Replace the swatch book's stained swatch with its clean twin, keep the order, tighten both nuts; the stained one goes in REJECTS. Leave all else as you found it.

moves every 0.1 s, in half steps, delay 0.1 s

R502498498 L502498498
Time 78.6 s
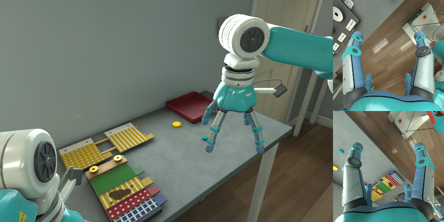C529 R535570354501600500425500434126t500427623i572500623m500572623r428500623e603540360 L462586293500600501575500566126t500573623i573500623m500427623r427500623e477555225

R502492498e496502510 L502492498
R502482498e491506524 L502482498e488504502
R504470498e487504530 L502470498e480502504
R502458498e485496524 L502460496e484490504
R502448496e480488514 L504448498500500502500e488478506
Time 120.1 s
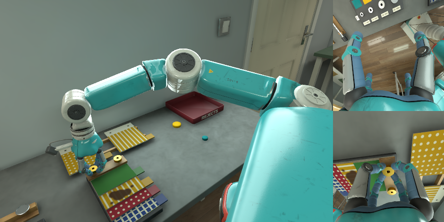C529 R441612372500600500518500598019t500483623i517500623m500516623r484500623e510545392 L426546276500600501547500588126t500573623i573500623m500427623r427500623e458526220

R502496500500394500500i485500492m500486493
R502496500500396500500e500506504
R502496500502396500500t500512494i483500491m500485492r517500491
R502496500502394500500
R502496500500394500500m500484492
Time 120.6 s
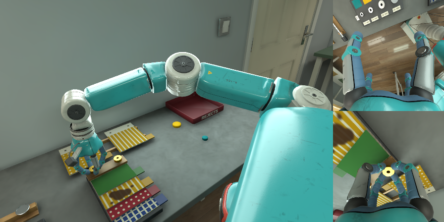C529 R441612372500600500427500568019t500483623i516500623m500516623r484500623e510548393 L426546276500600501547500588126t500573623i573500623m500427623r427500623e458526220

R504496500500394502500r518500491e500502508
R504496500502394502500t500513493i482500490m500484491
R502496498502396500500i481500489m500482490r519500489
R502496498500396500500t500514493
R502494498500394500500r520500489e498508502
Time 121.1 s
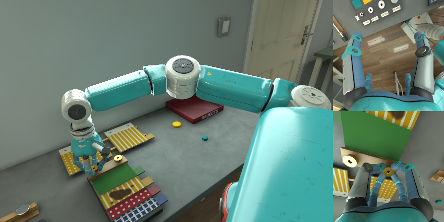C529 R441612372500600500403500476019t500483623i516500623m500516622r484500623e510551395 L426546276500600501547500588126t500573623i573500623m500427623r427500623e458526220

R502494498502394500500
R502496498502394502500
R502496500500394502500e498504504
R502494500500396500500
R502494498502396500500
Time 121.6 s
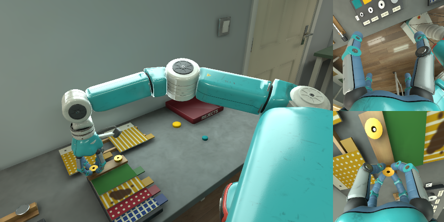C529 R441612372500600500468500405019t500483623i516500623m500515622r484500623e510553396 L426546276500600501547500588126t500573623i573500623m500427623r427500623e458526220

R502498498502394500500e500506500
R502498500500394500500
R500496500500396500500
R502496500500396502500e500502504
R502496498502394502500
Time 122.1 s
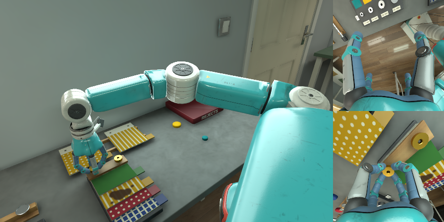C529 R442612372500600500562500422019t500483623i516500623m500515622r484500623e510555396 L426546276500600501547500588126t500573623i573500623m500427623r427500623e458526220

R500496498502394500500
R500498498500396500500
R502496500500402500500e500504502
R502492500500436500500
R502486498500474502500
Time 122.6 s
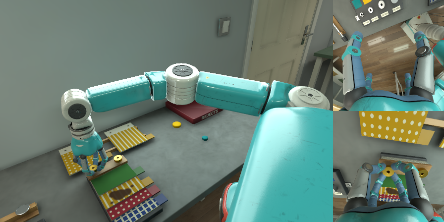C529 R441611372500600500600500506019t500483623i516500623m500515622r484500623e510556397 L426546276500600501547500588126t500573623i573500623m500427623r427500623e458526220

R502484498
R502482500
R502488500
hold
hold
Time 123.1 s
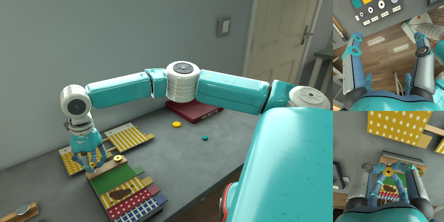C529 R441609372499600500600501509019t500483623i516500623m500515622r484500623e510555397 L426546276500600501547500588126t500573623i573500623m500427623r427500623e458526220

R504488500500516500500
R510480506500536500500
R537482525500562500500e521476548
R565488547500580498500e544472583
R579492558498586500500e554472593
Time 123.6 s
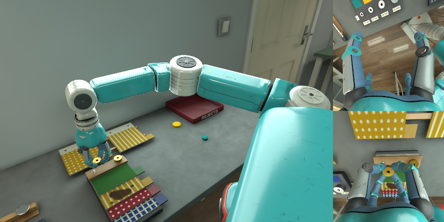C529 R447606376500600500597501475019t500483623i516500623m500515622r484500623e512552402 L426546276500600501547500588126t500573623i573500623m500427623r427500623e458526220

R581496558498586500500e564474589
R581496556500584498500
R583498556500582498500
R583500558500584500500
R581502558498586500500e573484556
